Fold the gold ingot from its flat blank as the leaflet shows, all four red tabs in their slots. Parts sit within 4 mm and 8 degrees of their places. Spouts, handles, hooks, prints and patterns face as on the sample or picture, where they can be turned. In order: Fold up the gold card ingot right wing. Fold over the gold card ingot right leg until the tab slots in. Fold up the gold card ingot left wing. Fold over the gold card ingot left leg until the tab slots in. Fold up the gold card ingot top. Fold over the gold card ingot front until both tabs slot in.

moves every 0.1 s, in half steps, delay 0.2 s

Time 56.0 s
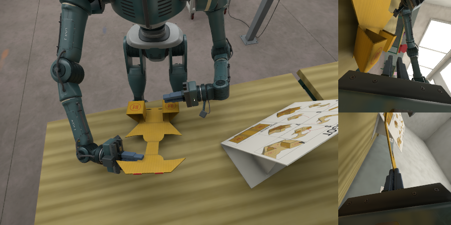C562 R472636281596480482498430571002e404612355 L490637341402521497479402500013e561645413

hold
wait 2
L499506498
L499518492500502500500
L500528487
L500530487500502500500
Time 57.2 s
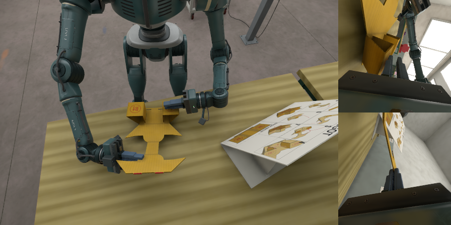C562 R473636281596480482498430571002e404612355 L490644336402520498480402500012e559645409

L501508477
L499506485
L500506494
hold
L499504498
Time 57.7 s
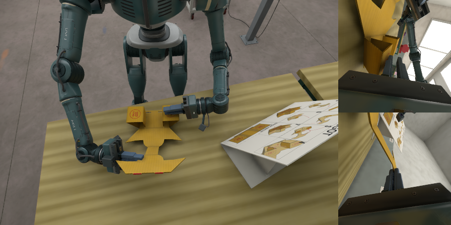C562 R472636281596480482498430571002e404612355 L490645331402521498479402500012e558645405

hold
hold
hold
R500490506491500499500 L500504500
R501478515480502498500e473494502 L500506500
R500468525467502496500e460492507 L500508500
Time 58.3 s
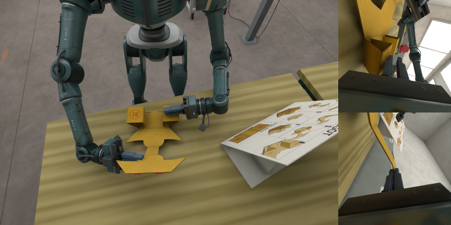C562 R472636281596480483498430572002e403612355 L490645331402521498479402500012e558645405

R499460534458502495500e456496513
R498456545450502495500 L499508503
R497454554444502495500 L499508503
R497460560441502494500
R497466562443500494500
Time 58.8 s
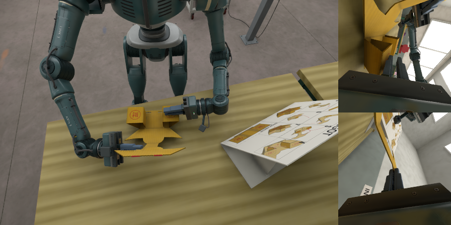C562 R472627290596474491498460592002e391611359 L490646331402520498480402500012e558645405

R499470566443500494500 L499510503
R497474568441500494500
R496480571441500494500
R496486571443500494500
R497494573443500494500
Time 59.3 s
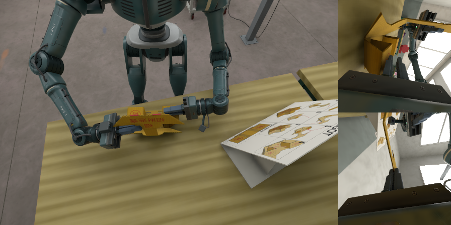C562 R472619307596472505498513599002e380611365 L490646331402520498480402500012e557645405

R496498571441498494500
R497506568441498494500
R497512562439498495500
R497516554437498495500
R498520545435498494500
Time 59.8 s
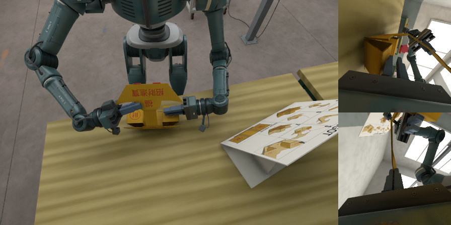C562 R472619326596478519499562579002e373613372 L490646331402520498480402500012e557645405

R497524537433498495500e494502508
R498526532431498495500
R498528526432500497500
R499530522432500497500
R499530517432500497500
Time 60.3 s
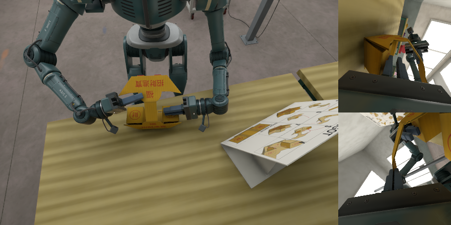C562 R471625336595492529500596529002e371613376 L490646331402520498480402500012e557645405

R501530515429500496500
R499530511429500496500
R500528506430500498500
R501526502430500498500
R501524502429500496500
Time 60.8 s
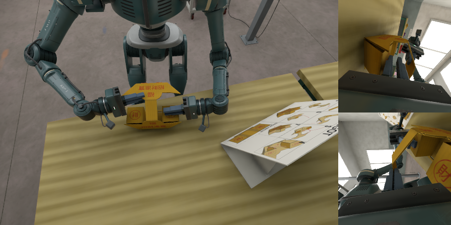C562 R471633341595510529501594466002e369615379 L490646331402520498480402500012e557645405

R500522500429500496500
R501520496429502496500e489502518
R501520496431502495500
R501518496434502497500
R501512496440500497500
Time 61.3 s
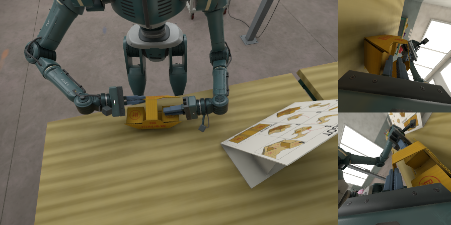C562 R471639340595525518502554416002e366615383 L490646331402520498480402500012e557645405

R501508496448500496500
R501508497461500496500
R501506497472500497500
R502504499484500497500
R501504502
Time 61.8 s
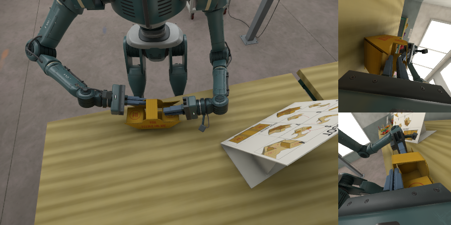C562 R471642339595530505502510400002e365617388 L490646331402520498480402500012e557645405

R502504499
hold
hold
hold
hold
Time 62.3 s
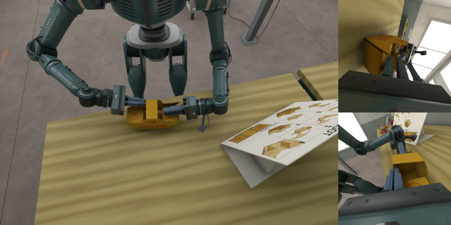C562 R471643339595530503502505400002e365618389 L490646331402520498480402500012e557645405

R503502501
R503506501497500497500
R503510501
R502512499495500497500
R502512499
R502512499
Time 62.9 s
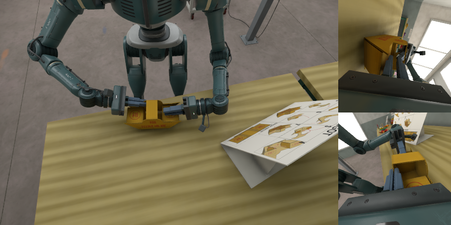C562 R471645339595530502501503400002e365619389 L490646331402520498480402500012e557645405

R502510499
R503512501
R503512501
R503514501
R503518501
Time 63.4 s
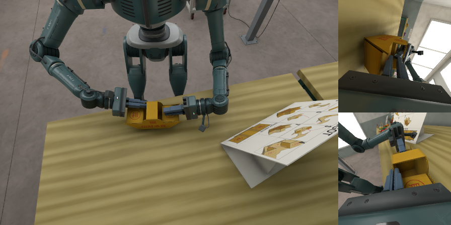C562 R471647339596529502501501400002e366620390 L490646331402520498480402500012e557645405

R503522501
R499500498500500500500 L501510502
R502500499503500501500
hold
hold
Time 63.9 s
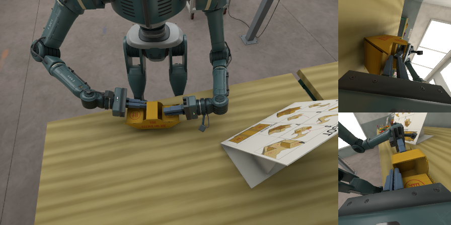C562 R471647339596529502501501400002e366620390 L490646331402520498480402500011e557645405

hold
hold
R500502500500500500520
R502502499502498499500
hold
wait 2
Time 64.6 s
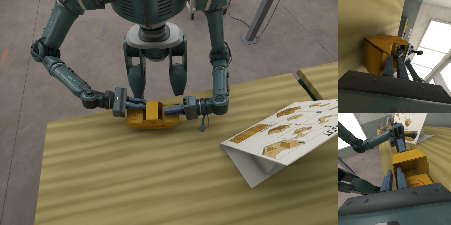C562 R472647339596528503502502400022e367621390 L490646331402520498480402500012e557645405

R489496499 L501498502
R474490498 L501478502
R454482494 L513452502
R437470489500500500540 L534430499500500500540
R431460483500500500540 L557428500500500500540
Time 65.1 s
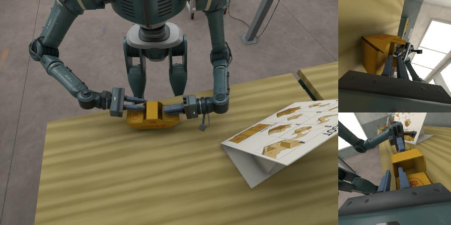C562 R466645339596528503502502400022e364618392 L491641331402521498479402500013e559644404

R430454479500500500540 L576436500500500500540
R436454477500500500537 L584446500500500500540
R444456476 L578454501500500500534
R455462479 L566464501
R467470483 L549474501
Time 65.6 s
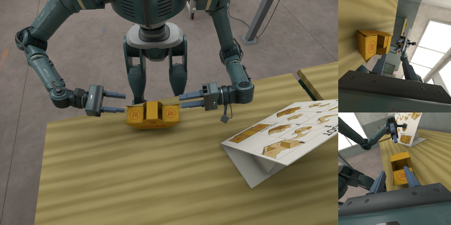C562 R449634333596529503502502400060e356609395 L509625331402521498479402499054e570639403

R480482490 L530484501
hold
hold
hold
hold
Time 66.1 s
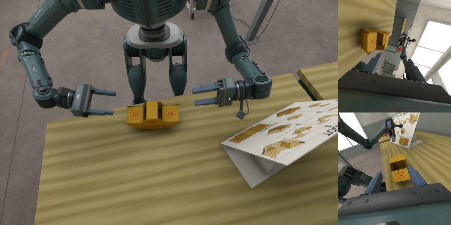C562 R444629331596528503502503400070e355607395 L516621332402521498479402499070e574637403

hold
R500500500
hold
hold
hold
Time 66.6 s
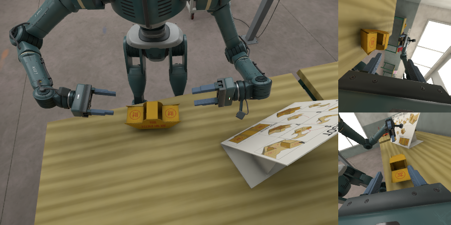C562 R444629331596528503502503400070e355607395 L516621332402521498479402499070e574637403

hold
hold
hold
hold
hold
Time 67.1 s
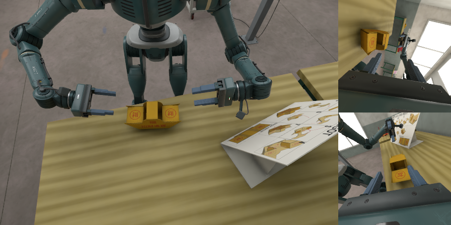C562 R444629331596528503502503400070e355607395 L516621332402521498479402499070e574637403

done
